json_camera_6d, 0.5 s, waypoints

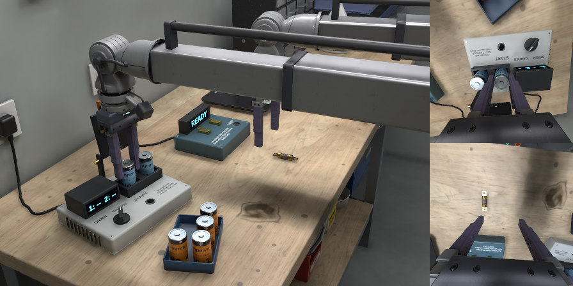R 118 -23 1098, 4 88 47, -49 43 -76, 80. L -178 51 981, 3 88 47, -62 39 -68, 32. Camera 597, -3 -88 -47
{"right": {"position": [0.118, -0.023, 1.098], "rotation": [0.873, 0.203, -0.442, -0.486, 0.430, -0.761], "gripper": 0.080}, "left": {"position": [-0.178, 0.051, 0.981], "rotation": [0.782, 0.273, -0.561, -0.623, 0.390, -0.678], "gripper": 0.032}}

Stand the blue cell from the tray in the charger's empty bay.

{"right": {"position": [0.118, -0.018, 1.101], "rotation": [0.874, 0.204, -0.442, -0.486, 0.429, -0.761], "gripper": 0.080}, "left": {"position": [-0.178, 0.056, 0.984], "rotation": [0.786, 0.268, -0.558, -0.617, 0.395, -0.681], "gripper": 0.047}}
